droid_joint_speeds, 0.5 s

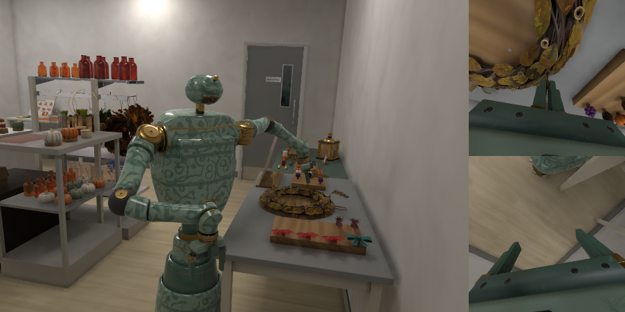R joints 54 39 -71 100 91 -104 89, 433 -194 29, 0 0 -100, 0 100 0, 110. L joints 83 121 -122 63 138 -50 -10, 20 804 100, 16 20 -97, -75 66 1, 6. Torso joints 374. Base. Camera 1323 -789 683, -77 60 -22, 61 79 4

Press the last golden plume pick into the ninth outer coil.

[0.00, 0.00, 0.00, 0.00, 0.00, 0.00, 0.00, 0.00, 0.09, -0.03, -0.11, -0.05, 0.01, 0.03, -0.04, 0.95, 0.000, 0.000, 0.000, 0.000]
